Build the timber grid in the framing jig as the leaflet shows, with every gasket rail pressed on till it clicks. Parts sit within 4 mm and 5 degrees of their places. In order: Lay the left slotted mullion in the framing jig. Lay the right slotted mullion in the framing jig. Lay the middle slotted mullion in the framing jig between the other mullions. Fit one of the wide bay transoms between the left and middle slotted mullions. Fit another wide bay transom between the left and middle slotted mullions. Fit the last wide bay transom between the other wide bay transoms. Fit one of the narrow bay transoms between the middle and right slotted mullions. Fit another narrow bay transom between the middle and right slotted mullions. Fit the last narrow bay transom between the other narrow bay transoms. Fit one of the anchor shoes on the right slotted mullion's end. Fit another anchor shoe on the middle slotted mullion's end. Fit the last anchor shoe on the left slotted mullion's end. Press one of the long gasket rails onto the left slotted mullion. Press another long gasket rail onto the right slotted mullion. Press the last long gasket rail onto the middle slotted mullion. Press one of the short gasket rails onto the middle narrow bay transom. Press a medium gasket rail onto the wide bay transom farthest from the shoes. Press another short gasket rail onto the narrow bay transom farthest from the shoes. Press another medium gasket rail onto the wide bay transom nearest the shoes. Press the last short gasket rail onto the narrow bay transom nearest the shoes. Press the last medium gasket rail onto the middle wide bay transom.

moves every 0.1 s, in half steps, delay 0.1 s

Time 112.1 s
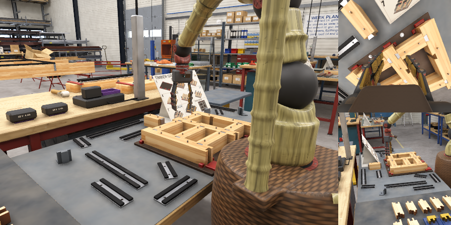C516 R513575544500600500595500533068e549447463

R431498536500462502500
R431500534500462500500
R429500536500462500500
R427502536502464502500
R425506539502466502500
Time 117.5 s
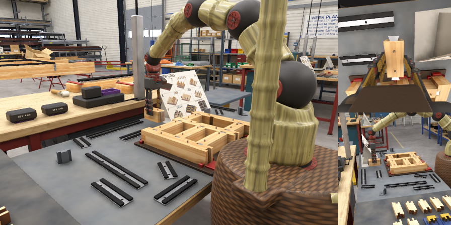C516 R478583561500600501571500570049e529470479

R518434487498538498500
R525442482498538498500
R537456469498540498500
R548472462498540498500
R557488462496538501500
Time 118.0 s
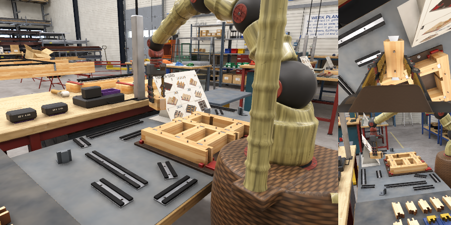C516 R483567557501600499591500542049e533459473

R560492468496538501500
R564496473496540499500
R565496477498538498500
R565496479498538498500
R565496479498538500500
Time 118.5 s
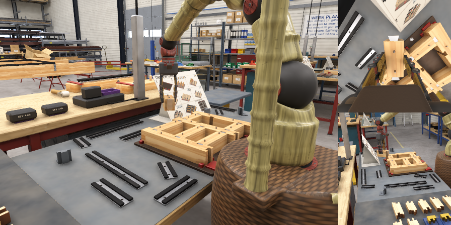C516 R499567549500600497600500508049e542451467

R565494479498540500500
R566494481498540500500
R566494483496538499500
R566496483496538499500
R566498485498538500500
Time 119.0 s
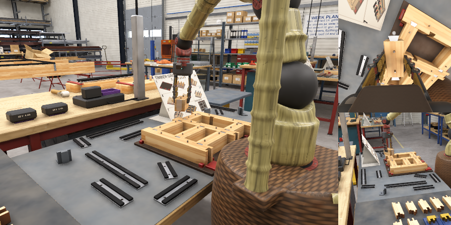C516 R516566545498600495596501472049e551445463

R568498483498538500500
R568498483498538500500
R568502483498538500500
R574516482498528500500
R574526482500518500500
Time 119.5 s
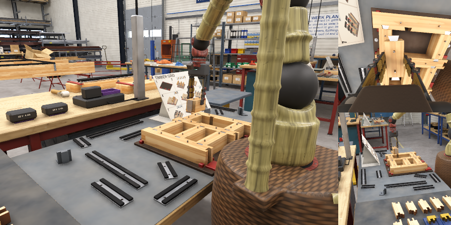C516 R534567541495600494580501440049e560441459

R549532488500508498500
R519528493
R502518498500500498500
hold
hold
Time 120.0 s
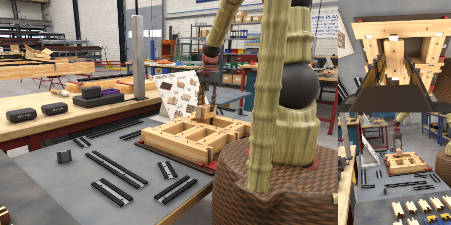C516 R545575539495600494575500434049e564443461

hold
hold
hold
R497496496
R495496497
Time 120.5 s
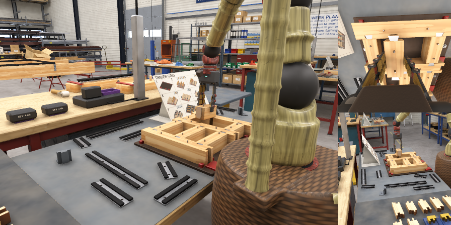C516 R545575539495600494575500434049e564443460

hold
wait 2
R502496498
R502500498
R501506496
R499508496
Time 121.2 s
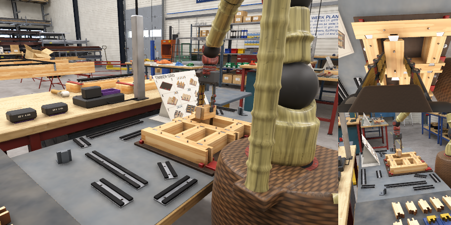C516 R544576539495600494575500434049e564443461

R500506498500500502500
R500506500498500502500
R502504500
R502502500502500500500
R502500500506500497500
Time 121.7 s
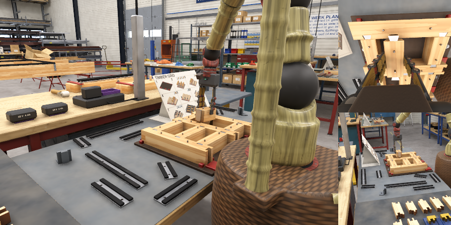C516 R545579539494600493575500434049e564445463

R499502494507500493500
R497504494509500492500
R497506494507500493500
R497504494506500497500
hold
